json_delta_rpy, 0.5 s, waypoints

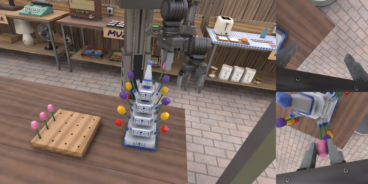R 497 -58 375, 13 -3 -99, -98 -15 -12, 26. L 440 125 222, 0 0 -100, 0 100 0, 110. Camera 1062 -361 691, -76 26 -59, 27 96 7

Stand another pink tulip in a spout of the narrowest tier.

{"right": {"position": {"x": -0.5, "y": 1.1, "z": 3.9}, "rotation": {"roll": 0.0, "pitch": -0.1, "yaw": 0.0}, "grip": 0.39}, "left": {"position": {"x": -0.4, "y": 0.4, "z": 0.1}}}
